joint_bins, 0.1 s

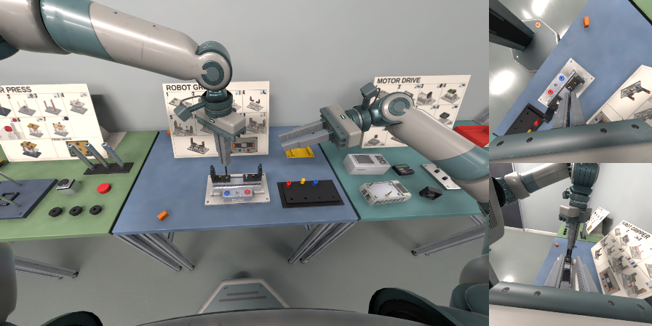R joints 53 63 -42 123 128 -55 -45, 479 -140 226, 0 94 -34, 100 0 0, 28. L joints 119 20 -108 116 113 -72 44, 482 33 160, -1 0 -100, 68 73 0, 5. Torso joints 651. Base. Camera 133 -7 525, 67 -4 -74, -6 -100 0

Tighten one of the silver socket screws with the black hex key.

128 128 128 128 128 128 128 55 129 128 129 129 129 128 128 8 128 128 128 128
